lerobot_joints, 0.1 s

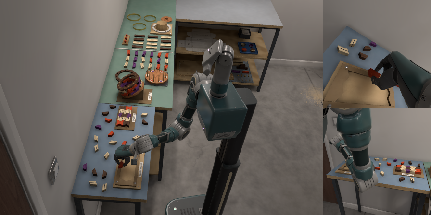R joints 12 3 -35 108 -28 -95 55, 495 -37 73, 8 -6 -100, 88 -46 10, 6, tips 15 32 124, 15 61 125, 7 45 63, -10 42 56, -22 42 51. Torso joints 825. Base. Camera 570 1023 1433, -18 -72 -67, -98 20 5
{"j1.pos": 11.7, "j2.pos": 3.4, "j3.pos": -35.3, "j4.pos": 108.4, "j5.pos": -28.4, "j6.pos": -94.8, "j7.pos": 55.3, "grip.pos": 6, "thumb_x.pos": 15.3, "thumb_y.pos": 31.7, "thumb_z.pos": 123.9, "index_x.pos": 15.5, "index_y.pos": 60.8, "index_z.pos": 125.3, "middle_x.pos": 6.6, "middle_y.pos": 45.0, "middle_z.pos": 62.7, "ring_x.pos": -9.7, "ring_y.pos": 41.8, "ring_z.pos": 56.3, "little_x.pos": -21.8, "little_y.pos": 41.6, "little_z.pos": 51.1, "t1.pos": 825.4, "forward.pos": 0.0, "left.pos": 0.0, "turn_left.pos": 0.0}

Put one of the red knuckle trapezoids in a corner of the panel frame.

{"j1.pos": 15.6, "j2.pos": 6.4, "j3.pos": -42.2, "j4.pos": 105.9, "j5.pos": -22.0, "j6.pos": -91.1, "j7.pos": 56.3, "grip.pos": 0, "thumb_x.pos": 16.3, "thumb_y.pos": 42.8, "thumb_z.pos": 120.8, "index_x.pos": 17.4, "index_y.pos": 50.4, "index_z.pos": 121.8, "middle_x.pos": 6.6, "middle_y.pos": 44.5, "middle_z.pos": 62.9, "ring_x.pos": -10.2, "ring_y.pos": 42.8, "ring_z.pos": 55.8, "little_x.pos": -21.3, "little_y.pos": 40.8, "little_z.pos": 51.1, "t1.pos": 826.0, "forward.pos": -0.1, "left.pos": 0.1, "turn_left.pos": 0.0}
